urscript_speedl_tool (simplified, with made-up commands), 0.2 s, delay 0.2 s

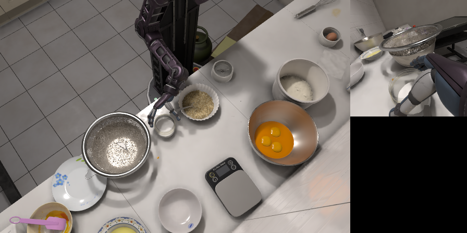R -38 1026 406, 21 53 -82, -97 0 -25, 81, tips 12 -16 100, 18 94 101, 3 95 102, -11 95 100, -23 90 84. Camera 1106, 0 92 39, 100 0 0

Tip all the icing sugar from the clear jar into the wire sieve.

speedl(in_tool([-0.003, -0.001, 0.002, 0.00, 0.00, 0.00]), a=5)
rq_move(0)
set_thumb([0.000, -0.014, -0.002])
set_index([0.000, 0.019, -0.004])
set_middle([0.000, 0.010, -0.002])
set_ring([0.000, 0.000, 0.000])
set_little([0.003, -0.006, 0.005])
